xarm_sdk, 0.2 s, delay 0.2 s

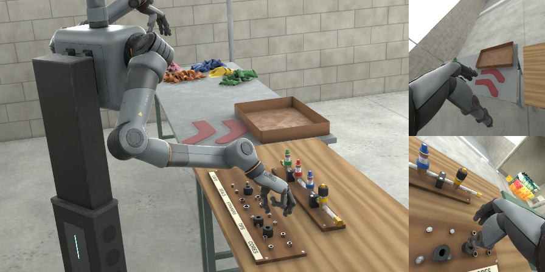R 190 -549 78, -2 -1 -100, 38 -92 0, 40, tips 16 19 124, 26 75 124, 6 75 125, -13 40 67. L 560 230 530, 0 0 -100, -100 0 0, 96, tips 17 13 122, 29 -106 123, 6 -107 125, -18 -107 121. Base. Camera -1036 -1279 841, 73 59 -34, 61 -79 -7
right.set_servo_cartesian([190.3, -548.7, 78.5, -179.9, 1.0, 22.6])
right.set_gripper_position(352)
right.move_thumb(16.3, 18.6, 123.9)
right.move_index(26.1, 74.8, 124.3)
right.move_middle(5.6, 74.9, 125.0)
right.move_ring(-13.1, 39.9, 66.8)
left.set_servo_cartesian([560.4, 230.4, 530.5, 179.9, 0.0, -90.0])
left.set_gripper_position(850)
left.move_thumb(17.0, 12.7, 122.0)
left.move_index(29.1, -106.0, 123.5)
left.move_middle(5.6, -106.9, 124.6)
left.move_ring(-18.0, -107.0, 121.0)
base.move(0.0, 0.0, 0.0)

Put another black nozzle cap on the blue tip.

right.set_servo_cartesian([159.5, -537.0, 54.5, -180.1, 1.0, 42.0])
right.move_thumb(16.4, 18.6, 123.9)
right.move_index(25.9, 74.8, 124.3)
right.move_middle(5.6, 75.0, 124.9)
right.move_ring(-13.2, 39.9, 66.1)
left.set_servo_cartesian([560.5, 229.9, 530.5, 180.0, 0.0, -90.0])
base.move(-0.1, 0.0, 0.0)
